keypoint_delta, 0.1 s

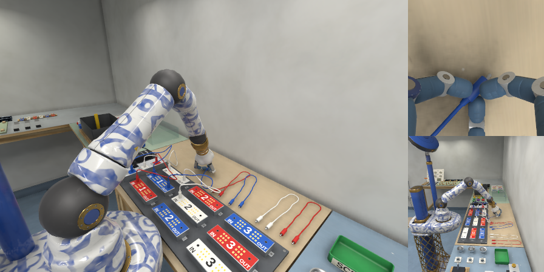R 28 529 867, 20 89 42, 97 -22 2, 10, tips 0 -13 132, 11 7 130, -11 7 132. Base. Camera 538, 1 37 93, 100 -1 0

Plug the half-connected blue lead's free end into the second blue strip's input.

R500485500509498500490503500t500503498i503501503m503495497
